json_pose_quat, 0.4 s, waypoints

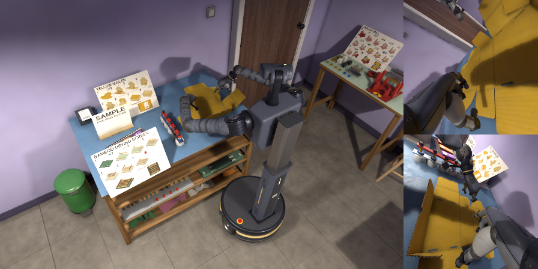R 599 -54 977, 0 0 -100, 57 82 0, 72, tips 15 -12 123, 15 106 124, 6 44 74, -10 40 66, -21 39 60. L 712 162 865, 39 -4 -92, -39 90 -20, 32, tips 16 -14 108, 16 -80 109, 6 -43 74, -10 -40 66, -22 -39 59. Base. Camera -803 984 2397, 58 -35 -74, -52 -85 0
{"right": {"position": [0.599, -0.054, 0.977], "rotation": [0.001, -0.297, -0.955, 0.002], "gripper": 0.072, "thumb": [0.015, -0.012, 0.123], "index": [0.015, 0.106, 0.124], "middle": [0.006, 0.044, 0.074], "ring": [-0.010, 0.040, 0.066], "little": [-0.021, 0.039, 0.060]}, "left": {"position": [0.712, 0.162, 0.865], "rotation": [0.189, -0.218, 0.955, -0.064], "gripper": 0.032, "thumb": [0.016, -0.014, 0.108], "index": [0.016, -0.080, 0.109], "middle": [0.006, -0.043, 0.074], "ring": [-0.010, -0.040, 0.066], "little": [-0.022, -0.039, 0.059]}, "base": [0.000, 0.000, 0.000]}

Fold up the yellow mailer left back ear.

{"right": {"position": [0.593, -0.034, 0.932], "rotation": [-0.001, -0.098, -0.995, -0.001], "thumb": [0.016, -0.012, 0.123], "index": [0.015, 0.105, 0.123], "middle": [0.006, 0.043, 0.074]}, "left": {"position": [0.712, 0.161, 0.865], "thumb": [0.016, -0.015, 0.109], "little": [-0.021, -0.039, 0.059]}}
